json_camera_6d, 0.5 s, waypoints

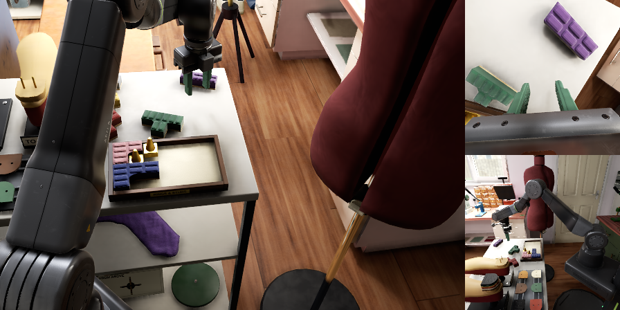R -90 -175 1153, -7 68 73, 80 -39 45, 43. Base. Camera 798, 7 -68 -73
{"arm": {"position": [-0.090, -0.175, 1.153], "rotation": [-0.591, -0.617, 0.519, 0.803, -0.391, 0.449], "gripper": 0.043}, "base": [0.000, 0.000, 0.000]}

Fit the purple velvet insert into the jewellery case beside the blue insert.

{"arm": {"position": [-0.060, -0.229, 1.218], "rotation": [-0.966, -0.229, 0.117, 0.247, -0.699, 0.671], "gripper": 0.043}, "base": [0.000, 0.000, 0.000]}
